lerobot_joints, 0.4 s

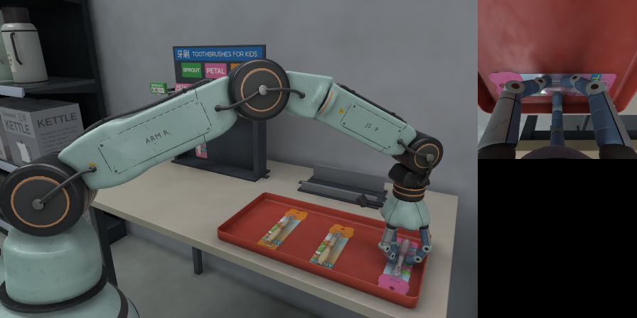R joints 46 54 57 10 61 -20, 431 -478 22, 1 0 -100, 87 -50 1, 22, tips 0 -19 146, 14 6 146, -20 11 147. Torso joints 159. Base. Camera -281 -535 493, 78 53 -34, 55 -83 -3
{"j1.pos": 46.3, "j2.pos": 53.9, "j3.pos": 57.3, "j4.pos": 9.5, "j5.pos": 60.9, "j6.pos": -20.5, "grip.pos": 15, "thumb_x.pos": 0.0, "thumb_y.pos": -18.8, "thumb_z.pos": 145.7, "index_x.pos": 14.1, "index_y.pos": 6.4, "index_z.pos": 145.5, "middle_x.pos": -19.7, "middle_y.pos": 11.1, "middle_z.pos": 146.7, "t1.pos": 158.6, "forward.pos": 0.0, "left.pos": 0.0, "turn_left.pos": 0.0}

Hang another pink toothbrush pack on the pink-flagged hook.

{"j1.pos": 46.4, "j2.pos": 51.8, "j3.pos": 59.0, "j4.pos": 9.8, "j5.pos": 61.1, "j6.pos": -21.1, "grip.pos": 5, "thumb_x.pos": 0.0, "thumb_y.pos": -16.9, "thumb_z.pos": 145.3, "index_x.pos": 10.5, "index_y.pos": 6.1, "index_z.pos": 144.3, "middle_x.pos": -13.8, "middle_y.pos": 8.0, "middle_z.pos": 144.8, "t1.pos": 158.6, "forward.pos": 0.0, "left.pos": 0.0, "turn_left.pos": 0.0}
